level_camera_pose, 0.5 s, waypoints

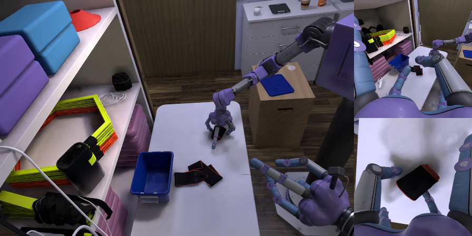R 101 1118 995, -6 100 3, -93 -7 36, 81, tips 0 -51 179, 143 0 160, 0 50 179, -143 0 160. L 192 606 368, -53 19 82, 60 -60 53, 24, tips 0 22 179, 146 0 157, 0 -22 179, -146 0 157. Camera 1140, -10 69 71, 99 15 0
R525780499494600503407493536081t500500500i500500500m500500500r500500500 L548651342447519582560440553024t500500500i500500500m500500500r500500500

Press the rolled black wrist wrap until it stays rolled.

R524780499493600504407492536068t500507500i503500497m500493500r497500497 Li501500500
